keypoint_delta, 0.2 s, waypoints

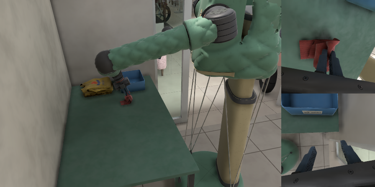R 95 700 1812, -37 92 11, -34 -24 91, 60. L -157 859 1481, 32 94 6, 93 -33 15, 8. Base. Camera 923, -3 50 86, 100 7 0

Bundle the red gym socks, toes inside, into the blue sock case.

R500500500 L482505494511494504521494505 B500500500
